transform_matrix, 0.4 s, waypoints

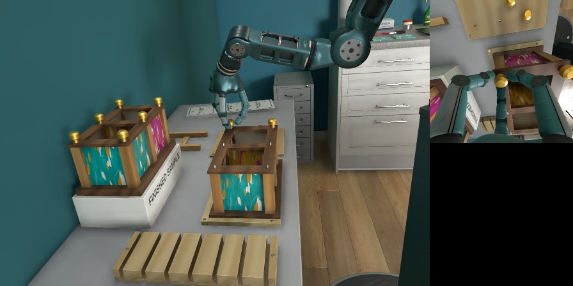R 346 365 157, -1 -1 -100, -95 -32 1, 26, tips 0 -22 152, 18 10 152, -18 10 152. Base. Camera -560 735 525, 86 -30 -40, -37 -92 -11
matrix: 0.321 -0.947 -0.006 0.346 -0.947 -0.321 -0.007 0.365 0.005 0.008 -1.000 0.157; gripper: 0.026; thumb: 0.000 -0.022 0.152; index: 0.018 0.010 0.152; middle: -0.018 0.010 0.152
base: 0.000 0.000 0.000

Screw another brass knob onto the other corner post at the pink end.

matrix: 0.235 -0.972 -0.005 0.347 -0.972 -0.235 0.000 0.364 -0.001 0.005 -1.000 0.157; gripper: 0.006; thumb: 0.000 -0.012 0.148; index: 0.005 0.003 0.146; middle: -0.004 0.003 0.145
